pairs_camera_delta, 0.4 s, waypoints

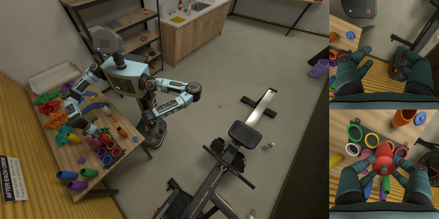R -498 182 877, 5 54 84, 93 28 -24, 32, tips 19 -24 129, 19 24 130, -19 24 130, -19 -25 130. L -71 167 817, 6 56 83, 93 27 -25, 52, tips 19 34 131, 19 -34 131, -19 -34 131, -19 34 131. Base. Camera 1869, -5 -56 -83

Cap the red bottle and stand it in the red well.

R: position x=+79 y=+74 z=-35 rotation rx=-0.8 ry=+0.2 rz=-0.1 grip=-14 thumb thumb_x=-1 thumb_y=+27 thumb_z=-12 index index_x=+0 index_y=-41 index_z=-23 middle middle_x=+0 middle_y=-41 middle_z=-22 ring ring_x=+2 ring_y=+42 ring_z=-23 | L: position x=+0 y=+0 z=+0 rotation rx=+0.1 ry=+0.0 rz=+0.0 grip=+1 index index_x=+0 index_y=+0 index_z=+0 middle middle_x=+0 middle_y=+0 middle_z=+0 ring ring_x=+0 ring_y=+0 ring_z=+0 | base forward=+0 left=+0 turn_left=+0.0
